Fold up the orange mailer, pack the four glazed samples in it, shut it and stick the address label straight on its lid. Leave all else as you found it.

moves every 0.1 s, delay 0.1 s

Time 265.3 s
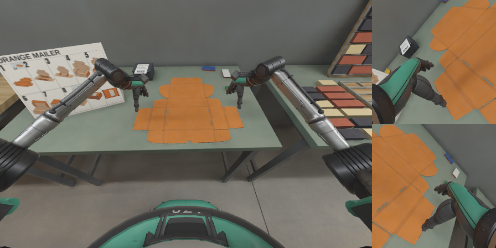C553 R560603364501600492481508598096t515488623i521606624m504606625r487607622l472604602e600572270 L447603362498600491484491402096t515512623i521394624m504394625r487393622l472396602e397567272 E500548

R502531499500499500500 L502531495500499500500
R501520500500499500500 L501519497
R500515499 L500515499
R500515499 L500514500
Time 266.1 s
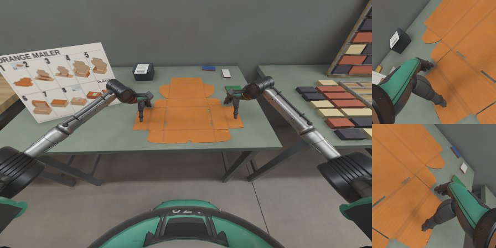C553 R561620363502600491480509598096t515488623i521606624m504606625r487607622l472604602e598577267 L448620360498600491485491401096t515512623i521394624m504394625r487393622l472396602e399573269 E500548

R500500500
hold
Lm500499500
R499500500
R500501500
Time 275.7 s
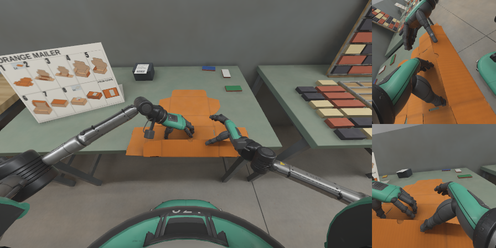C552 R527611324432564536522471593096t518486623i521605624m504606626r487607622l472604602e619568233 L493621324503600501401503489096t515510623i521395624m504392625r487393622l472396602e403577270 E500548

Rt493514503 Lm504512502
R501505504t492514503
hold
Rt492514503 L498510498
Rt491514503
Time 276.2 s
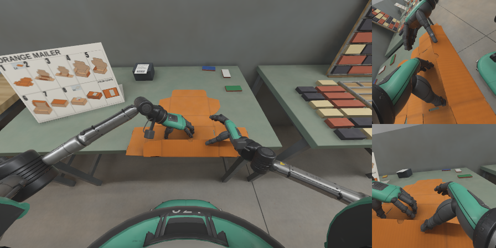C552 R527611324432564536522471593096t517487623i521605624m504606626r487607622l472604602e619569233 L493621324503600501401503489096t515510623i521394624m505393625r487393622l472396602e403577270 E500548

Rt491515503 Lm502512502
Rt491515503 Lt501498501
Rt491515503
Rt491515503
Rt490515503 Lt501498500
hold
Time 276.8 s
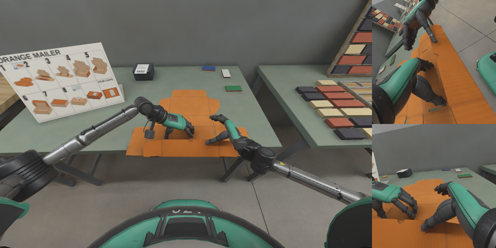C552 R527611324432564536522471593096t516487623i521605624m504606626r487607622l472604602e619569233 L493621324503600501401503489096t515510623i521394624m505394625r487393622l472396602e403577270 E500548

Lm502511502
hold
Rt490515502
hold
hold
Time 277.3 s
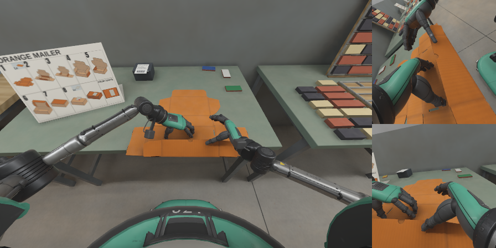C552 R527611323432564536522471593096t516488623i521605624m504606626r487607622l472604602e619569233 L493621324503600501401503489096t515510623i521394624m505393625r487393622l472396602e404577270 E500548

Lm501512503
hold
Rt490515502
hold
R502505505
hold
hold
Lm502511502
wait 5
Rt490514502
hold
Lt502498501
Rt490513502
Rt490512501
Rt490511501
R502502499
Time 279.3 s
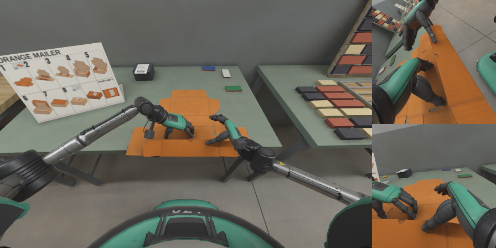C552 R527610323432564536522471593096t515487623i521605624m504606626r487607622l472604602e619569233 L493621324503600501401503490096t515510623i521394624m504394625r487393622l472396602e404577270 E500548

R502494486505501498500t490510501 Lm502511501
R501488473510501497500t490508500e506490480 Lt501498500
R501487465515501496500t494502499e505489475
R504491462517501495500e505487475 L497509498
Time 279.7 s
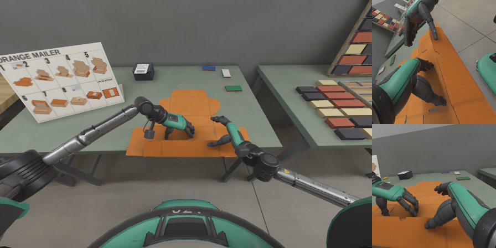C553 R527607317434563541523465591096t508495623i521605624m504606626r487607622l472604602e620566228 L493621323503600501401503490096t516510623i521394624m505394625r487393622l472396602e404577269 E500548

R510497463516500495500t500498499e508479482
R519503470510499496500t505497500 L497509498t500498500m501511503
R530509483498499497500t507495501
R537514497489500498500t506495501
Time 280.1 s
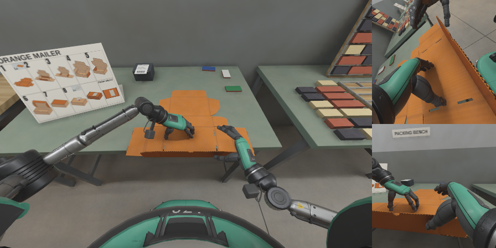C552 R532605303438558553519446582096t507493622i521605624m504606626r487607622l472604602e624557222 L493622324503600501401503490096t516510623i521394624m505394625r487393622l472396602e404577270 E500548

R537516506487501498500 Lm501511503
R533515511488502496500t503498500
R525512514490503495500
R517510518491503495500 Lt499498501m500510503
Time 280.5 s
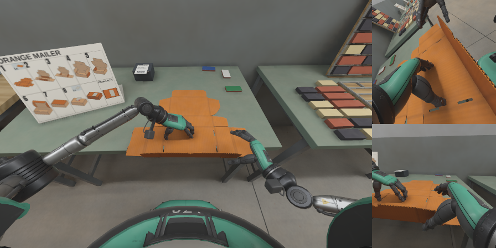C552 R547612303441568543519459589096t513488623i521605624m504606626r487607622l472604602e628536233 L493621323503600501401503490096t516509623i521394624m505394625r487393622l472396602e403577269 E500548

R508507523491502494500 Lm500510502
R500505526491501493500
R494504526491500493500
R491504524490498493500
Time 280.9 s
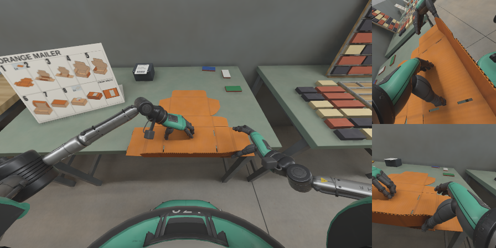C552 R551615312448578535518470594096t515487623i521605624m504606626r487607622l472604602e628538233 L493621323503600501401503490096t516509623i521394624m504394626r487393622l472396602e403577269 E500548

R483503523489497492500t501501500
R475504522489496490500t501502501
R469506518488495488500t501503501 Lt500499500
R467506513488495487500 Lm501509502
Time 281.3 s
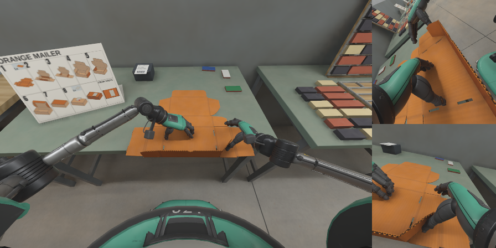C552 R545617322457588521513483598096t514486622i521605624m504606626r487607622l472604602e624557233 L493621323503600501401503490096t515509623i521394624m504394626r487393622l472396602e403577270 E500548

R467506507489496487500t502503501
R469506501490497487500
R473504497492498488500
R478503494495499489500t503501500 Lm501508501
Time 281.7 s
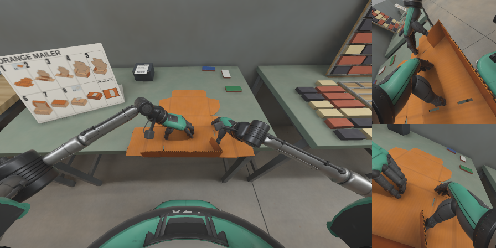C552 R532620324473596504505498600096t514489623i521605624m504606626r487607622l472604602e612574247 L493621323503600501401503490096t516509623i521394624m504394625r487393622l472396602e403577269 E500548

R481502491497500490500t502500500
R484501489499500491500t502499499
R490500492500500494500
R496500497t501497498
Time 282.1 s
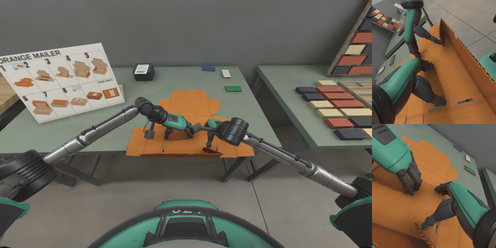C552 R524621320488599498504502600096t516490623i521605624m504606626r487607622l472604602e603582254 L493622323503600501401503490096t516509623i521394624m504394625r487393622l472396602e404577269 E500548

Rt500495498 Lt499499500m501508502
Rt500494498
Lm501508503
hold
